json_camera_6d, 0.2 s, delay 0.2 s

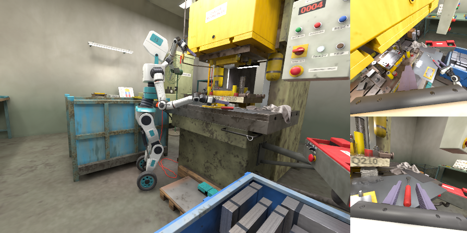R 426 -113 1222, 98 17 7, 5 16 -99, 50. L 212 -650 1552, 74 67 -9, -24 14 -96, 0. Base. Camera 890, 4 -99 -16
{"right": {"position": [0.426, -0.113, 1.222], "rotation": [0.181, -0.972, -0.146, 0.047, 0.157, -0.986], "gripper": 0.050}, "left": {"position": [0.212, -0.650, 1.552], "rotation": [0.631, -0.728, -0.267, -0.243, 0.141, -0.960], "gripper": 0.000}, "base": [0.000, 0.000, 0.000]}

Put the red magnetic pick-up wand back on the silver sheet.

{"right": {"position": [0.453, -0.078, 1.230], "rotation": [0.181, -0.973, -0.145, 0.057, 0.158, -0.986], "gripper": 0.044}, "left": {"position": [0.212, -0.650, 1.552], "rotation": [0.632, -0.728, -0.267, -0.243, 0.141, -0.960], "gripper": 0.000}, "base": [0.000, 0.000, 0.000]}
